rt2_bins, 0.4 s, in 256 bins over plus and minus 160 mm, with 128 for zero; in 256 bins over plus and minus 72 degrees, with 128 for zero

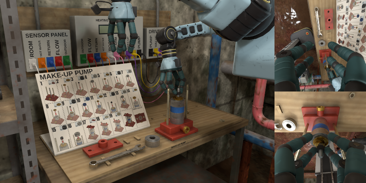R 398 -60 192, -25 7 -97, -24 -97 -1, 29, tips 18 -22 131, 19 23 131, -19 16 135, -19 -15 134. L 424 212 382, 0 0 -100, 93 -37 0, 29, tips 19 23 131, 19 -23 131, -19 -23 131, -19 23 131. Base. Camera -110 757 464, 63 -73 -28, -76 -65 0

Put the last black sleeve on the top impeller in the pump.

0 128 128 125 129 134 128 190 128 128 128 128 128 128 128 128 128 128 128 128 128 128 128 128 128 128 188 128 128 128 128 128 128 128 128 128 128 128 128 128 128 128
